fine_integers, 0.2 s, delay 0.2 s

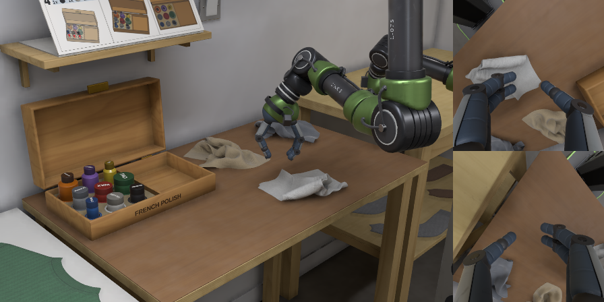R 402 -227 933, -1 0 -100, -77 64 0, 40, tips 0 -29 146, 12 28 146, -12 28 147. L 369 205 947, -1 -1 -100, 62 79 -1, 40, tips 0 29 146, 12 -28 147, -12 -28 147. Base. Camera -589 1193 1527, 70 -60 -39, -64 -77 1
40170,-22692,93319,13237,-28420,27,3971,0,-2901,14550,1152,2762,14633,-1151,2800,14674,36933,20509,94740,-10276,-29619,148,3965,0,2891,14559,1151,-2803,14660,-1152,-2765,14674,0,0,0

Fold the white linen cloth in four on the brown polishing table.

40174,-22699,93311,13235,-28416,26,3986,0,-2908,14546,1151,2773,14627,-1151,2789,14663,39946,24317,95104,-10683,-29529,12,4028,0,2962,14550,1151,-2813,14654,-1152,-2776,14668,0,-22,-2
